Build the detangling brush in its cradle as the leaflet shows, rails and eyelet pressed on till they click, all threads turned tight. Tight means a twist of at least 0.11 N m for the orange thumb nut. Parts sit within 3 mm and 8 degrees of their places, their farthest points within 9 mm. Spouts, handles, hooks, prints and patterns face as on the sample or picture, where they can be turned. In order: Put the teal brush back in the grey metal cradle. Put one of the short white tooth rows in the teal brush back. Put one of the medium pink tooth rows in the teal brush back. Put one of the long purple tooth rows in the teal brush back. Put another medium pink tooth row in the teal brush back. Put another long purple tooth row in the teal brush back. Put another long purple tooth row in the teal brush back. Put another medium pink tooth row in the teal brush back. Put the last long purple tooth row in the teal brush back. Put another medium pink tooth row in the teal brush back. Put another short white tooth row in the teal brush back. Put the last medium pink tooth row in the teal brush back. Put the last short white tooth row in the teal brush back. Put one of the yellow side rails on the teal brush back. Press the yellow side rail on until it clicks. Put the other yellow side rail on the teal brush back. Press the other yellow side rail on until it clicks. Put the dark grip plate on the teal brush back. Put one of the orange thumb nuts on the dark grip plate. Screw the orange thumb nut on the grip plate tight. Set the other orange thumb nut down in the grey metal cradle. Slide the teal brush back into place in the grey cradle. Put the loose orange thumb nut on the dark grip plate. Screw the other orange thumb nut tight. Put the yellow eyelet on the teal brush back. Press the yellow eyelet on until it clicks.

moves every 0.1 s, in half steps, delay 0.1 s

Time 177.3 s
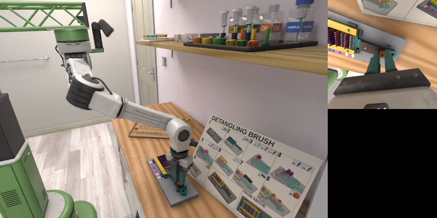C523 R514642396499600500570500429018e438543393

hold
R500500500500494500500
R500498500500456500500e504492501
R500498500500416500500
R500500500500394500500
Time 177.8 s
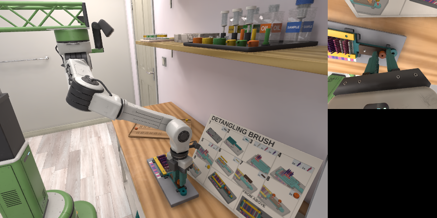C523 R514643396500600500580500440025e438542393

R500500500500390500500e504494501
R500500500500390500500
R500498500500390500500e509490502
R500498500500390500500
R499498498500390500500e504494501
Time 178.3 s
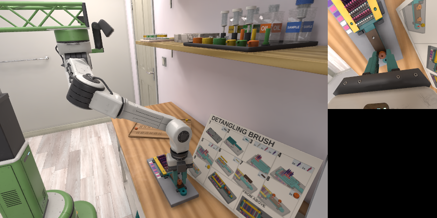C523 R514642396500600500594500534025e439541393

R498500501500392500500
R500500500500392500500e507492502
R498500501500390500500
R500498500500390500500
R500498500500390500500e504498501
